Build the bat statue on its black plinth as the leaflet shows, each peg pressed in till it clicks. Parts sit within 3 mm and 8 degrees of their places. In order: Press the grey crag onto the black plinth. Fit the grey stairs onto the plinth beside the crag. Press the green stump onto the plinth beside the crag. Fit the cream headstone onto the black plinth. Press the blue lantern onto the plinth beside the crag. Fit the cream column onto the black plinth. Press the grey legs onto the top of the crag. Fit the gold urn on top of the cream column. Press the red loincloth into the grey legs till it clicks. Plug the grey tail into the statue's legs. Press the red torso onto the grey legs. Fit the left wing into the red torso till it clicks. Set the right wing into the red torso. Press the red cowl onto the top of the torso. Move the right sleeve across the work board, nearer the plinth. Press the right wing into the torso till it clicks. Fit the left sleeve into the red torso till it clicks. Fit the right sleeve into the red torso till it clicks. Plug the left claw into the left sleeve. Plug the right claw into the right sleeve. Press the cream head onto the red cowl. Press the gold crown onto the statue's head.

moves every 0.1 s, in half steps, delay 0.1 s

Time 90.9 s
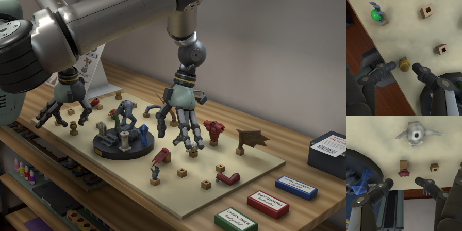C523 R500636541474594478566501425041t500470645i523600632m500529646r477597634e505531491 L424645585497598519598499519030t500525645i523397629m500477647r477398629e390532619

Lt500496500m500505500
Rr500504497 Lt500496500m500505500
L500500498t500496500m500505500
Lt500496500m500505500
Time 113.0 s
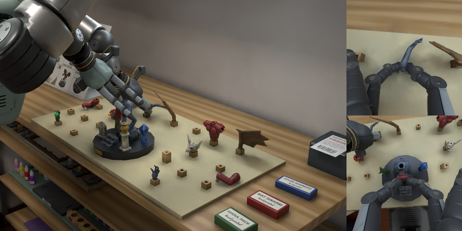C523 R461616560543582538565501424008t500486645i523600631m500512647r477596635e476507510 L480648620548576544566502425005t500511643i523408638m500488646r477404635e392549621

Li500501501r500507504
R498496496 Lr500507504
R495486493500502502500 Lr500507504
R493476489500504504500 L498496496r500507504
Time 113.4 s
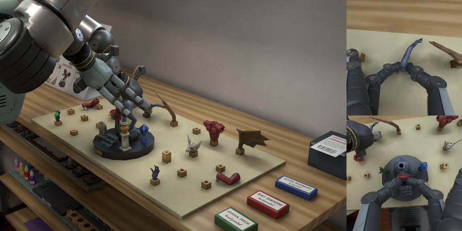C523 R461616560543582538565501424008t500486645i523600631m500512647r477596635e476506510 L480648620548576544566502425005t500511643i523411640m500488646r477413640e392549621

R501468490501510508500 L498486496r500507504
R515466490504518514500e529484452 L498476498r500506503
R536470494504524518500 L490466503
R550478498504528520500t500498500m500502500 L479466506
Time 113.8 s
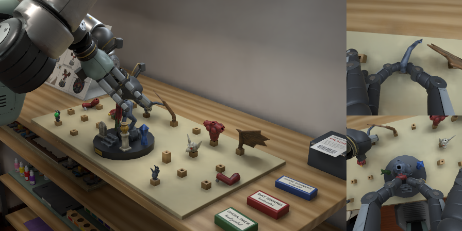C523 R463609558540584536557508418008t500486645i523600631m500512647r477596635e479503503 L479645621548576544566502425004t500510643i523411640m500489646r477420644e392548621

R559488501505530522500t500495500m500505500 L458468503
R561496503502528520500t500492500m500509500 L439468493498500504500
R561498505502528520500t500489500m500511500 L438460471489500513500
R559500505502530520500t500488500m500512500 L450452449482500522500
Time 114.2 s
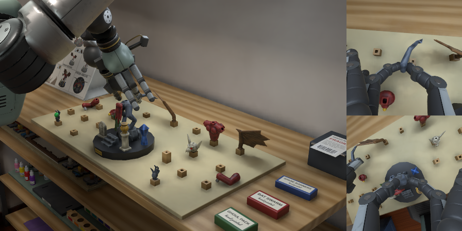C523 R476607559534589529536517408019t500481645i523600631m500518647r477596635e491505490 L469638620546578543566503425004t500510643i523411640m500489646r477421645e384543624

R561504503502530518500t500488500m500512500 L467452441479500527500e512452483
R561506503502530516500t500488500m500511500 L479456440477500529500
R561506505502532516500 L487458441477500531500
R559508505500532516500e519522488 L495460442477502531500
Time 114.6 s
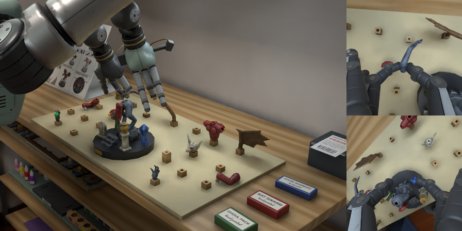C523 R489609560527593524510522403045t500468645i523600631m500531647r477596635e499511483 L462628608530591529565503424004t500510643i523411640m500489646r477421645e383533622

R557510506500530516500m500502500e515520494 L504464445477502529500
R557510507500530516500 L508466447475500529500e548472464
R559514507498532516500 L516466446475500529500e555466453
R559516507498534514500 L522470445477500529500e560466445
